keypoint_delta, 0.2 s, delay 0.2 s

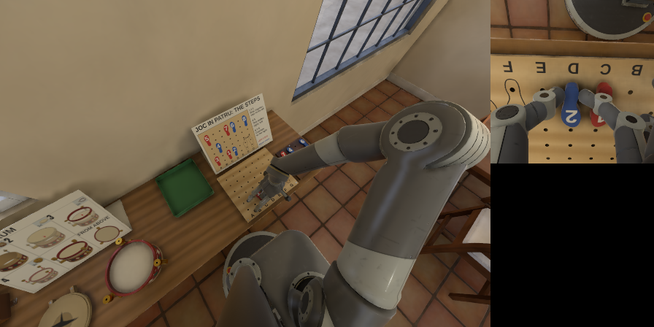R 124 839 266, -1 100 -1, -81 -2 -58, 17, tips 0 -22 176, 30 109 168, 0 18 178, -30 109 168. Base. Head 56 62. Camera 1686, 0 89 46, 100 0 0

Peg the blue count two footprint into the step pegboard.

R500502500488501491512501509t500503499i500500500m500495498r500500500 B500500500 E499500
